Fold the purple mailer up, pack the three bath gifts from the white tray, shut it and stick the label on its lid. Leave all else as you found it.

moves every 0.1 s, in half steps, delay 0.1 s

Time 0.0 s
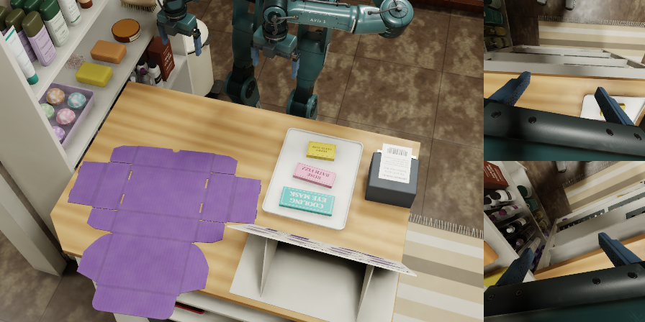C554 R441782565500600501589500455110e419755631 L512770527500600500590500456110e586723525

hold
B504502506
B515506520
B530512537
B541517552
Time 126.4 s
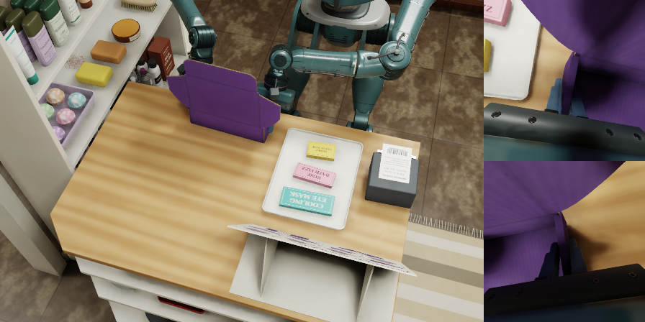C554 R455797515487589456405501530016e435740609 L506798494483587453406500534009e590754517

R498512505504498503492
R501512506504498503493
R503510505504498500494
R503510505504496500495
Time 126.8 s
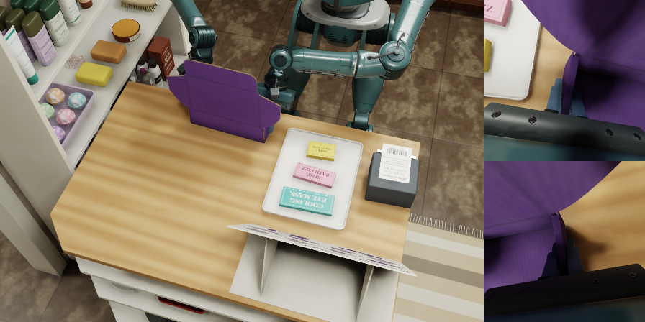C554 R454798515486589457405500531009e435740609 L507798494483587453406500533009e590754517

R505510504503496498495
R505510504503496496495
R505510504503496496495
hold
hold
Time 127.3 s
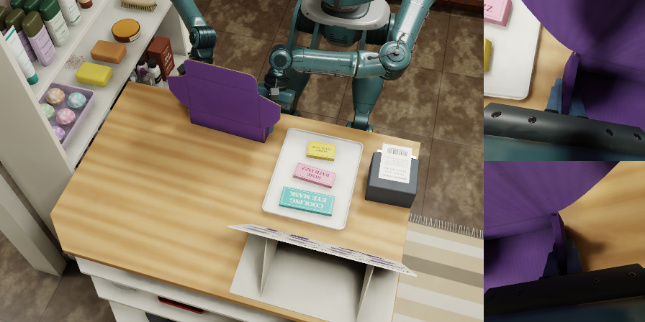C554 R454798515485589457405499532009e435740608 L507798494483587453406500533009e590754517

R502512499497498499504
R499514494491502500500
R498520492489504501500
R496526493492502502500
R495536496
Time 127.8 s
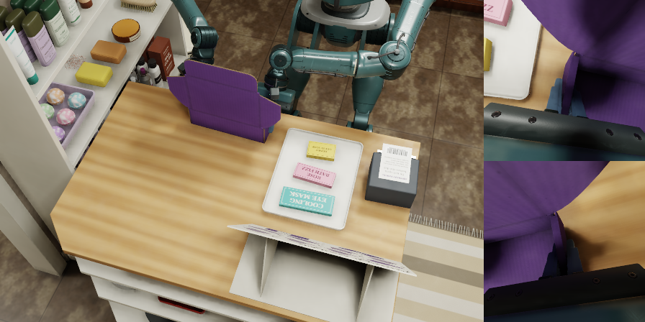C554 R454798514483586453406500534009e435741609 L507798494483587453406500533009e590754518

R496542497502502499510
R497542499502502499508
hold
hold
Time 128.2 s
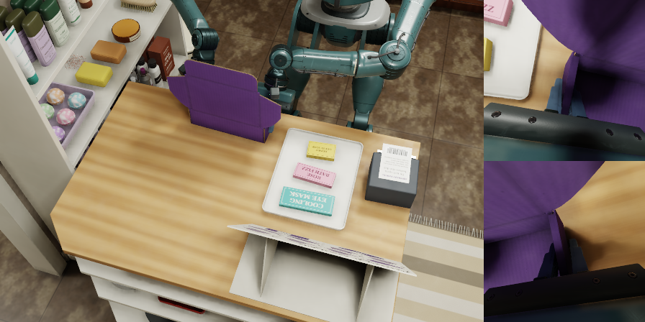C554 R454799515483587454406500534017e435741609 L507798494483587453406500533009e590754518

hold
hold
R495512496495500503505
R496492497493500504509
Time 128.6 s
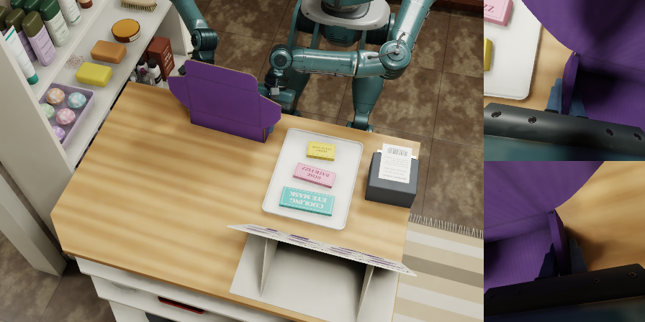C554 R454800515484588455406500534017e435741608 L507798494483587453406500533009e590754517

R500466504
R504442516492500502504
R507430526
R509428529499498498504
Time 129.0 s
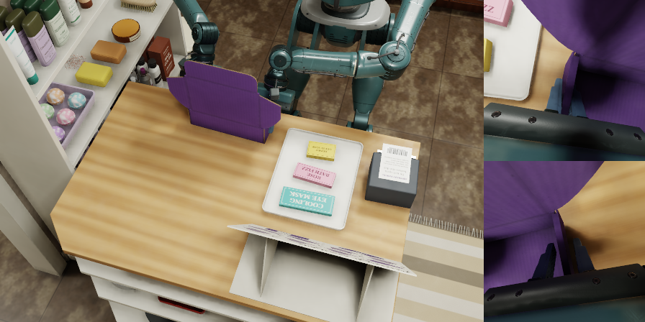C554 R455791517483586452406500534030e434738613 L507798493484587453405500532009e590754517

R505430529501496493500
R501438527502494487500
R500462516501494490500
R498488505
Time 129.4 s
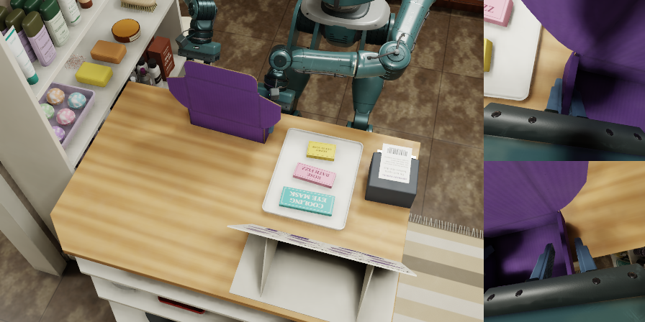C554 R456777523489587452405506531034e434735619 L507798493484587453405500532009e590754517

hold
hold
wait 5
R501502497 L501504497
R503502496 L503504496 B500500498
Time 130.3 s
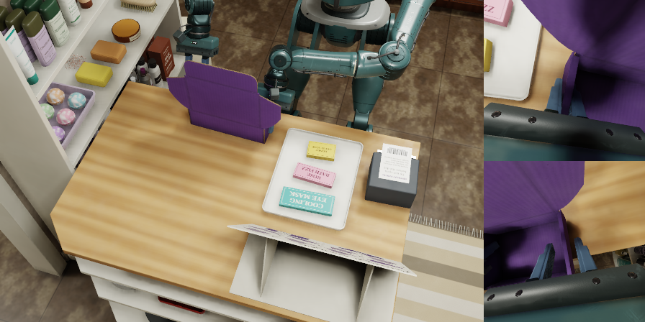C554 R456776523490587452405506531034e434735619 L507798493484587453405500532009e590754517

R506502494 L509504495498498501500 B501500496
R510502492500498500500 L512504493 B502500493
R512502489500496500500 L515504494497498499500 B502500491
R516500487500496500500e499496487 L518504492497496499500 B502500489
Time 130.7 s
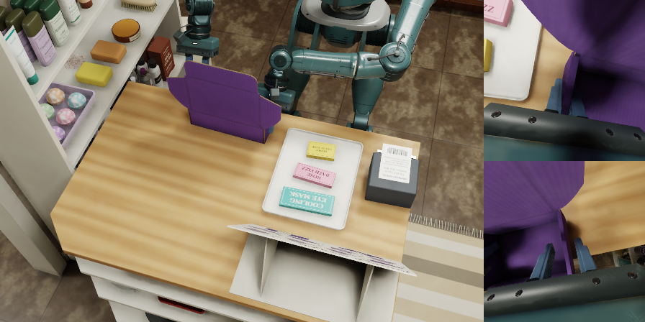C554 R456777523490587452405506531034e434735619 L507798493484587453405500533009e590754516

R519500485500494500500e499492482 L523504492498494501500 B502499487
R520500482500494500500e500496479 L527504492498494501500 B503499485
R522500481500494500500e501504477 L529504491498494501500 B504500484
R525500479500494500500 L530504492498492501500 B504500483
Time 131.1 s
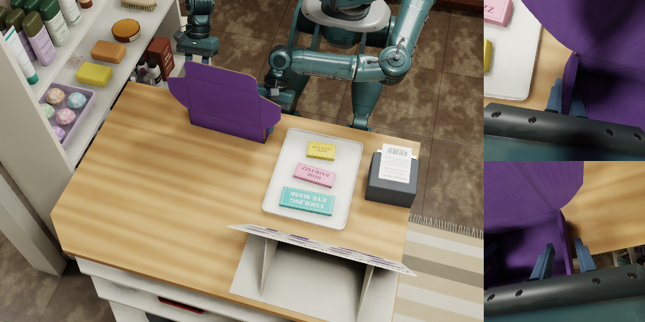C554 R455776523490587452405506531034e433735619 L506798493483587453406500533009e590754512

R529500477500492500500 L535504490498492501500 B504499481
R529502477500492500500 L537504489498492501500 B504499479
R530502476500492500500 L538504490498492501500 B504500478
R531500474500490500500 L540504489498490501500 B505500477
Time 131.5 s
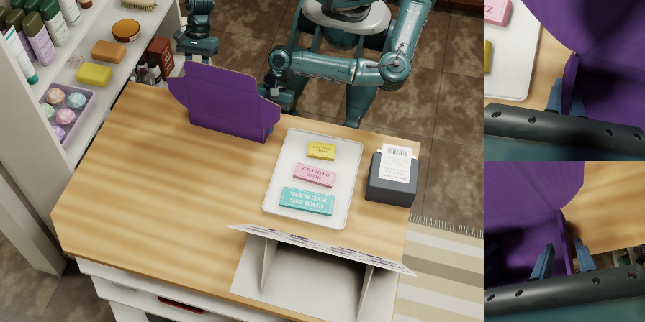C554 R455777524490587452405506531034e433735619 L506798493483587453406500533009e589755507

R533500473500490500500 L543504490498490501500 B505499477
R533500473500492500500 L542504488498490501500 B505499477
R533500473500492500500 L542504488498490501500 B505499476
R533500473500490500500 L542504488498490501500 B505500476
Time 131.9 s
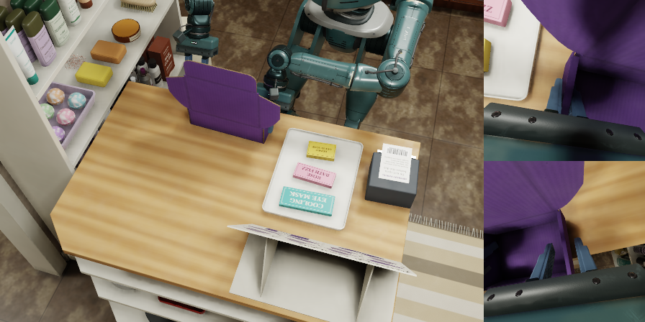C554 R455776524489587453405506532034e433736619 L506798493483587453406500533009e588756501

R533500473500490500500 L542504488498490501500 B505500476
R532500475500492500500 L542504488498490501500 B505500476
R532500475500492500500 L540504489498492501500 B505499477
R529500475500492500500 L538504490498492501500 B504499478
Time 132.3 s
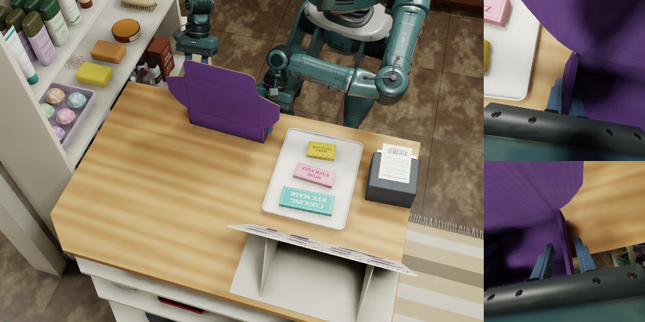C554 R455776524489587453405506532034e434737620 L506798493483587453406500534009e586756496

R528500476500492500500e502494474 L535504490498490501500 B504499479
R527500478499492498500 L534504491498492501500e526498493 B504500481
R525500479499492498500 L532504491498492501500 B504500482
R523502480500494500500 L529504491498492501500 B504500483
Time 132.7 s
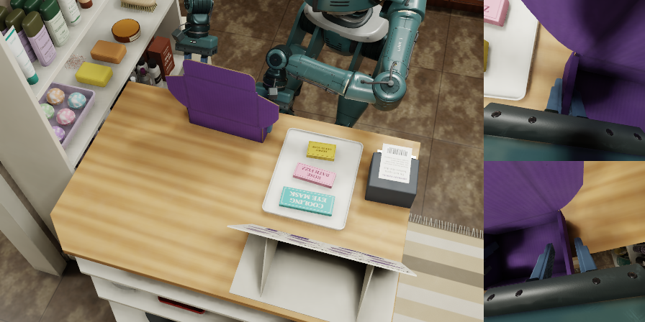C554 R455776524490587452405506532034e434736621 L505798494483587453406500534009e584756491

R521502484500494500500 L526504493498494501500 B503499485
R517500486500494500500 L521504493498496501500 B503499487
R516500487 L518504495498496501500 B502500489
R512500489500496500500 L515504494498496501500 B502500491
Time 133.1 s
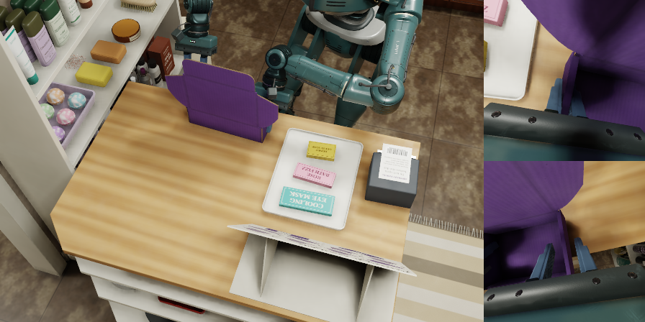C554 R454777525489587452406506532034e434736621 L505798494483587453406500534009e582756489

R509500491 L511504496498496501500 B501500493
R506500494 L507504496 B501500495
L503504498
hold
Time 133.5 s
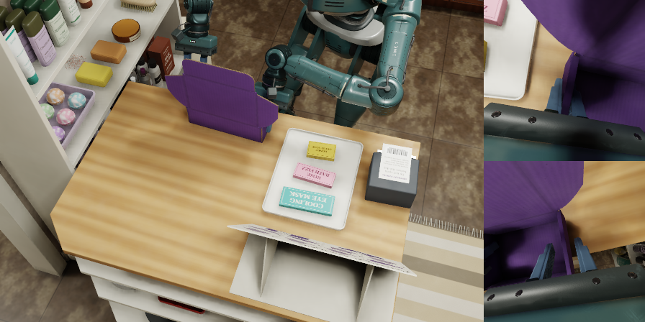C554 R454776525489587452406506532034e434736621 L505798494483587453406500534009e582756488

hold
L495492487500504500500
L491486471500510500500
L485486456500516500500
L481494449501520502500
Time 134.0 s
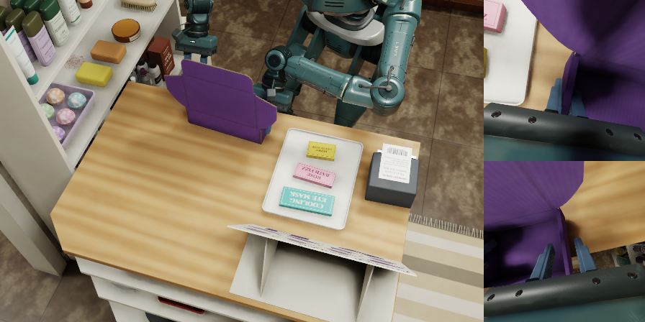C554 R454777525489587452406506532034e434736621 L504797490481587454408500539009e584754487

L478498444501520502500
L478498444499520503500
L481498444498520501500
R498498501500496500500 L482500446498518501500
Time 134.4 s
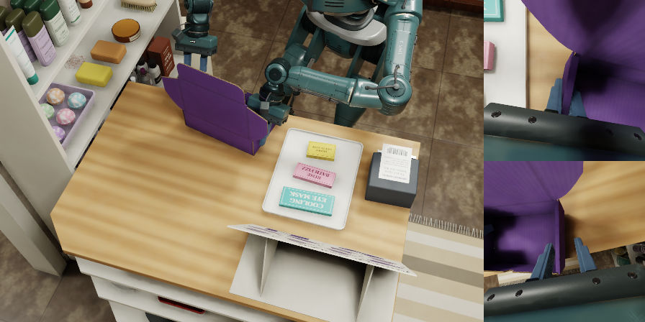C554 R454776525489587452406506532034e434736621 L499796478474587458415500552009e587752485

R487486501497474499500 L483506457501516502500
R474472503493450499500 L487510468501512502510
R469466506490438499500 L494506485500506500504
R467464507490436499500 L498500497500502500514
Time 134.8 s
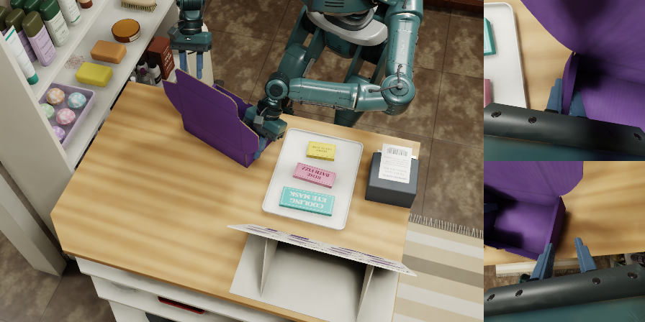C554 R451773525502586449401507508034e434736627 L496798469470587461421500561014e587752485

R467464507492436498500
R470468508492438498500 L503494501501500502516
R482480505493460499500 L515468510504502503500
L527440519507506505505
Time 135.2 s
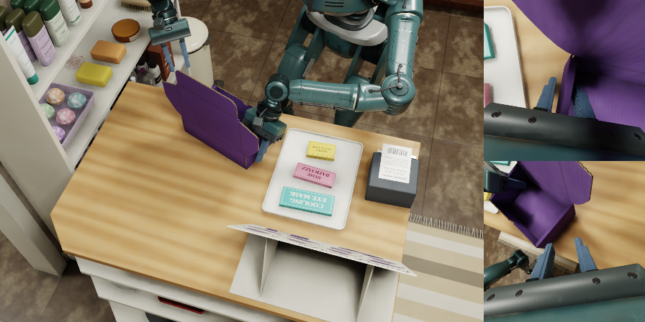C554 R444765527527582450407509464034e434736628 L497796470469587462421499561030e589751485

L534426525510508506500
L533432523510508506500
L519458514506506503500
R500500500 L506486506503502501500
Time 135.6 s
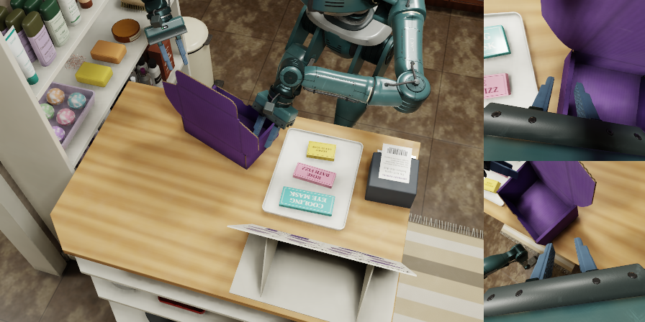C554 R444765527528582450408508462034e434737628 L503782474463588469425491565036e597746483

hold
hold
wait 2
L502500499
hold
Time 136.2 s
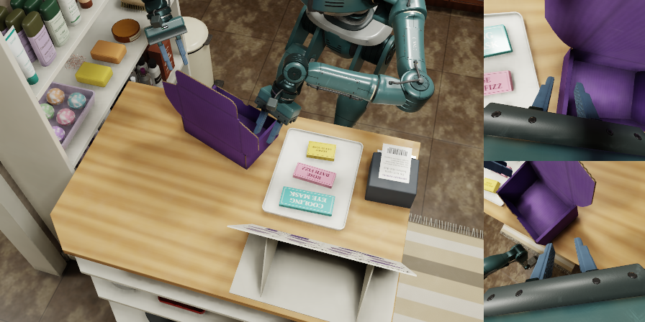C554 R444765527528582450408508462034e434736628 L503781475463588470425491565036e597746483

L502498499
hold
hold
hold
R501462465483482491500 L517498493501532486509
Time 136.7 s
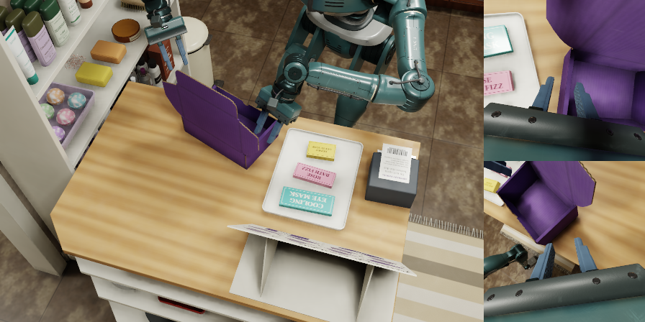C554 R444765527528582450408508462034e434736628 L504781475463588470425491565036e597746483

R503426427465462483500 L536494487501564472518
R504412413458456478500 L545492482500578468500
R504414416458456478500 L545492482501576470528
R501424428464462481500 L538492486501568472500
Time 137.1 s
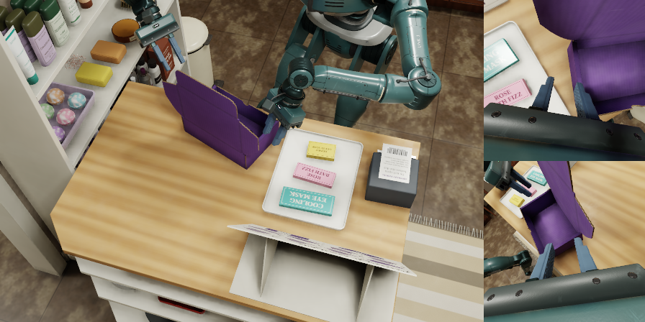C554 R444750512552563443422508438034e436737610 L511780472470594485460502592036e601741482

R504436441469470485500 L533492486501556477500
R502446451472474486500 L532492487499552478531
R500466468481484490500 L536492482500558475500
R499488487494494497500 L543492474501566472517
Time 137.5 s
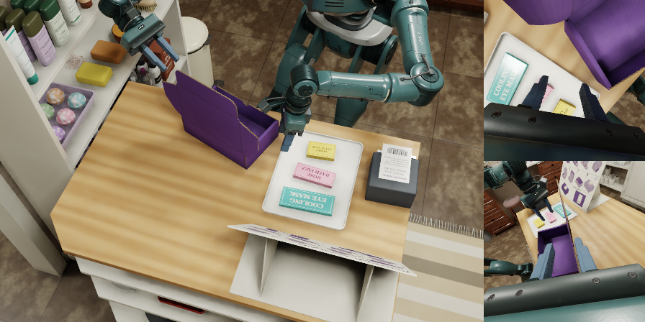C554 R445737500571543445439500421034e444733592 L518778469484599496503504600063e600738482

L544492455500552475500
R498500501 L541494434501530481500
L535500410501504490500
L529510395500488496500
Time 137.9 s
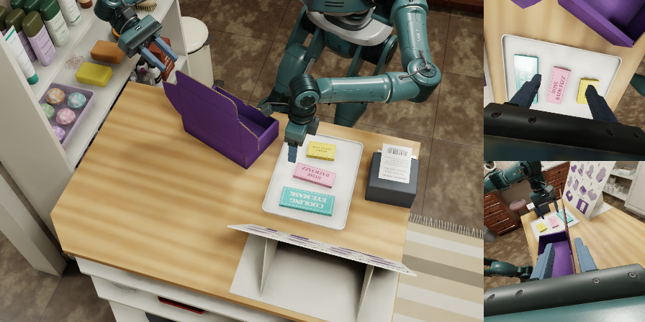C554 R445736499572542445439499420034e444732591 L527777457499600501534500594076e597735481

L523528393497484499500
L517544403498488501500
L508536441
hold
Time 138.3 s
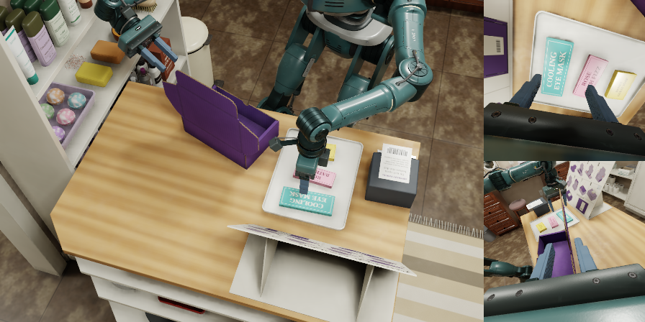C554 R445737499572543445439499421034e444732591 L532783436500600501525499597076e590735482

L498502497
L500500500
L500504500
L499526498500498500500
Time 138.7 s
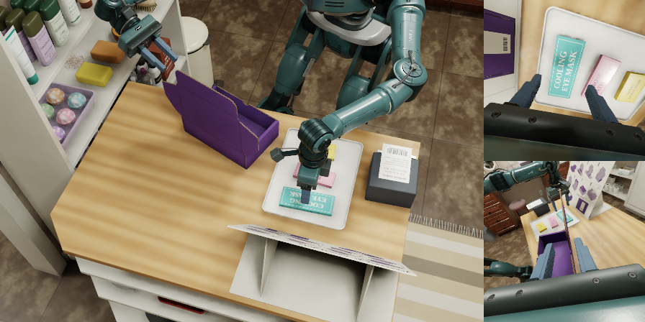C554 R445737499572542445439499421034e444732591 L532784435500600500525500597076e590736482

L499552498500496500500
L500564500
L500558500500498500500
L500548500
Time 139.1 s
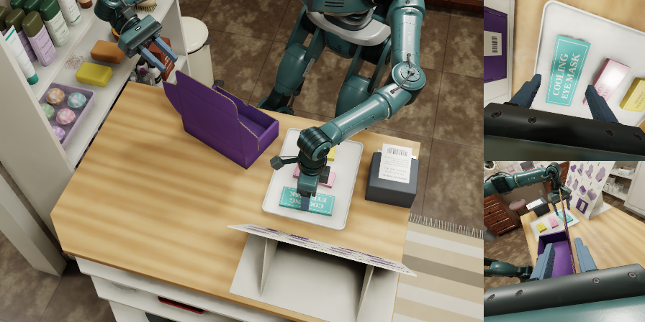C554 R445737499572543445439499421034e444732591 L532794435500600501524499597076e590741483

L500540500
L500524500
hold
L500502500500500500492
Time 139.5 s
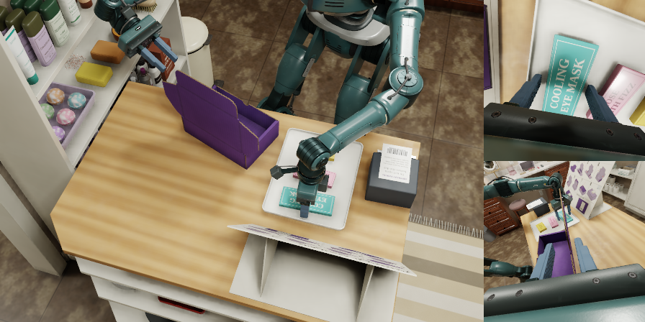C554 R445736499572542445439499421034e444732591 L532801435500600500523500597076e590743483

hold
L499502498500500500492
L499502498500500500494
L500502500
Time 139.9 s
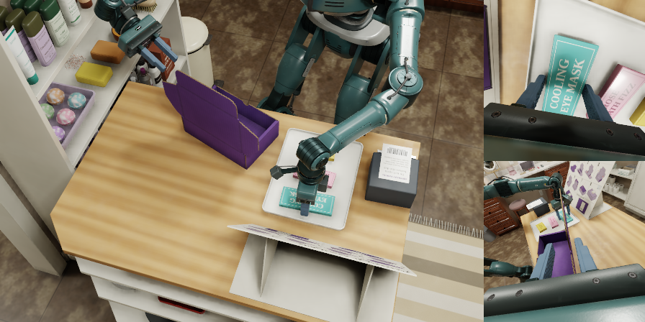C554 R445736499572542445439499421034e444732591 L532801435500600500523499597061e589743483

L500502500498500501492
hold
L502502499500500500492
hold
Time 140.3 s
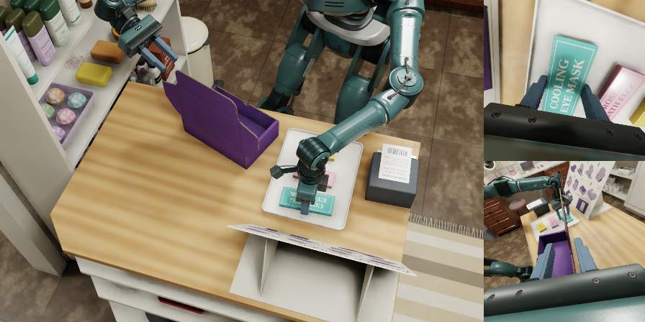C554 R445736500572542445439499421034e444732591 L532801435500600500523500597057e590743483

L501498497
L501468497
L501430502
L497410515
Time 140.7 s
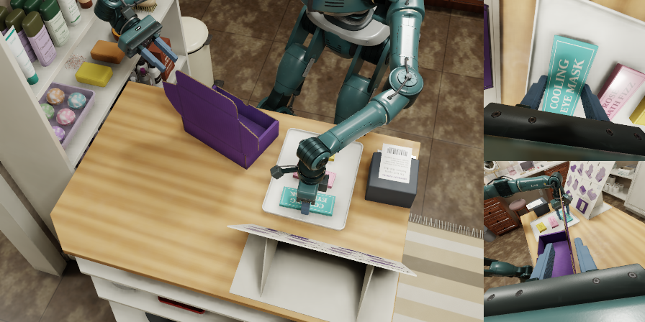C554 R445737499572543445439499421034e444732591 L532797435500600500523500597057e591740482

L495414532500502500500
L490428560500506500500
L485442584502510499500
L476466598502516499500
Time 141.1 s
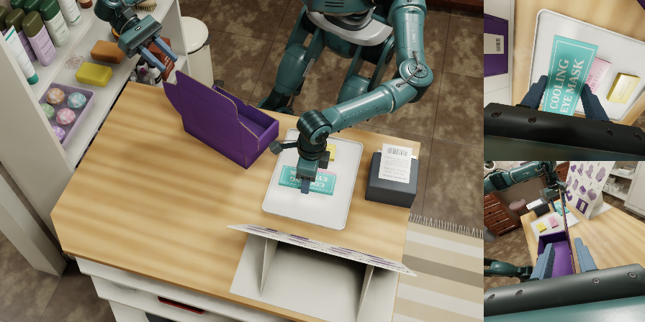C554 R445737499572542445439499421034e444732591 L531780445500600499526501597057e596735482

L469488604502524499500
L455502600502526499500
L441506592502524499500
L427510579502522499500
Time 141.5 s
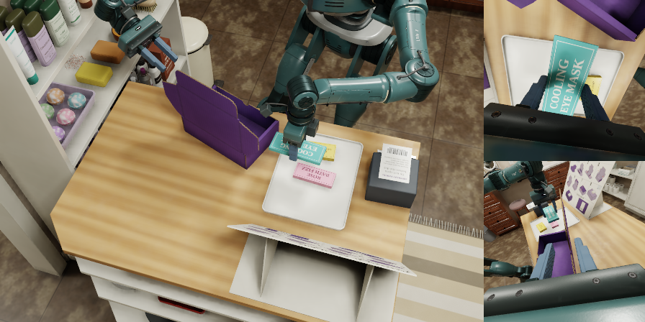C554 R445736499572542445439499421034e444732591 L523777465500600500541500591057e593735482

L418512571500520500500
L415512565501520502500
L415512565501520502500
L417512560500516500500
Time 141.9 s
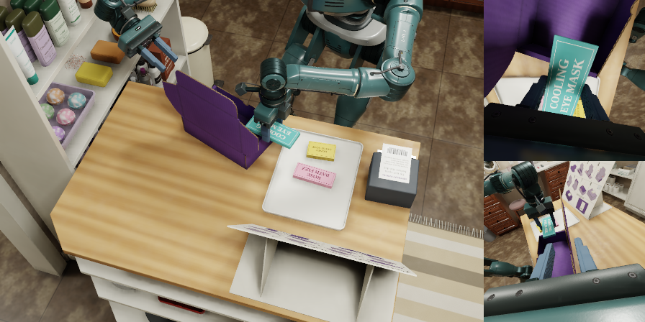C554 R445737499572543445439499421034e444732591 L505779481500600500555499583057e577736485

L416510555498510501500
L420508549498506501500
L426508543
L452506529
